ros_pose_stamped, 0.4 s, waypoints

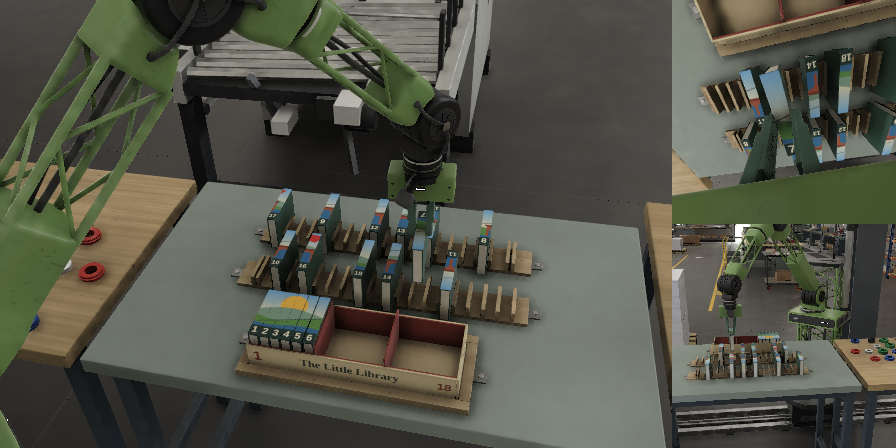R 896 -78 163, 0 0 -100, -63 77 0, 18. Base. Camera 199 -758 933, 48 64 -61, 77 -63 -6
pose: {position: {x: 0.8955, y: -0.0784, z: 0.1629}, orientation: {x: -0.337, y: 0.941, z: 0.001, w: 0.002}}
gripper: {position: 0.0184}
base: {forward: 0.0000, left: 0.0000, turn_left: 0.000}

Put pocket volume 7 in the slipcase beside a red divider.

pose: {position: {x: 0.8960, y: -0.0782, z: 0.1864}, orientation: {x: -0.528, y: 0.849, z: 0.000, w: -0.003}}
gripper: {position: 0.0095}
